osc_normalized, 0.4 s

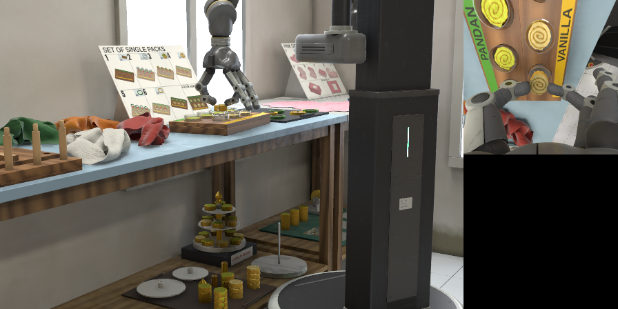R 286 346 85, 0 0 -100, -83 -56 0, 29, tips 0 -30 158, 30 105 171, 0 22 160, -30 110 169. Base. Camera -1517 1248 277, 87 -45 -17, -46 -89 -1

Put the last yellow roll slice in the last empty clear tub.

[-0.003, -0.005, -0.119, -0.002, 0.001, 0.078, 0.82, 0.000, 0.000, 0.000, 0.000, 0.000, 0.000, 0.000, 0.000, 0.000, 0.000, 0.000, 0.000, 0.000, 0.000, 0.000]
